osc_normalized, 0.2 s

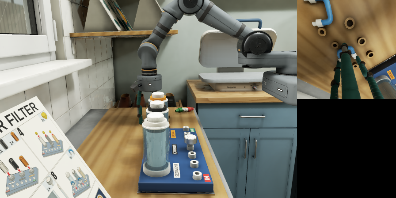R 614 -35 865, 0 0 -100, -100 -8 0, 66. Base. Camera 540 948 1207, 8 -97 -24, -100 -7 -3

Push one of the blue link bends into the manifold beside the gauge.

[0.051, 0.036, 0.109, 0.000, 0.000, 0.000, 0.12, 0.000, 0.000, 0.000]
